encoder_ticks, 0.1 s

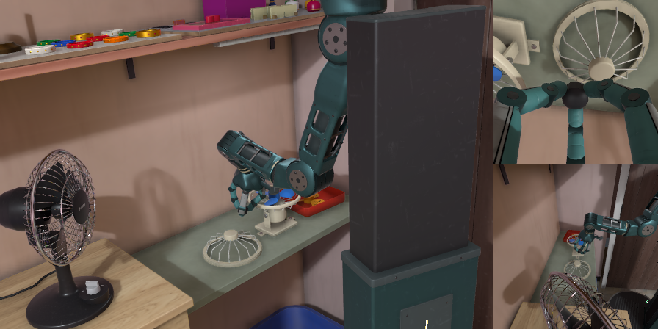R joints -26 14 90 -37 -102 -67, 495 131 917, 30 14 -94, -4 99 13, 23, tips 0 -20 152, 16 9 152, -18 10 152. Torso joints 801. Base. Camera -799 524 1549, 89 -29 -34, -33 -94 -9
1748,2213,3068,1626,892,1287,23,0,-20,152,16,9,152,-18,10,152,801,0,0,2048

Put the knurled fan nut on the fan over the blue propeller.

1804,2239,3063,1600,997,970,9,0,-6,145,-3,-2,141,0,0,141,801,0,0,2048
